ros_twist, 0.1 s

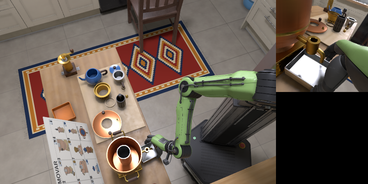R 193 -508 37, 20 -23 -95, -71 -70 2, 75, tips 15 1 125, 24 92 125, 6 89 125, -10 43 56. Camera 469 -524 1249, -44 -8 -89, -16 99 -1

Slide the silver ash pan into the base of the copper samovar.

twist: {linear: {x: 0.012, y: -0.013, z: -0.009}, angular: {x: 0.00, y: 0.00, z: -0.05}}
gripper: {position: 0.060}
thumb: {thumb_x: 0.000, thumb_y: 0.000, thumb_z: 0.000}
index: {index_x: 0.000, index_y: 0.000, index_z: 0.000}
middle: {middle_x: 0.000, middle_y: 0.000, middle_z: 0.000}
ring: {ring_x: 0.000, ring_y: 0.000, ring_z: 0.000}
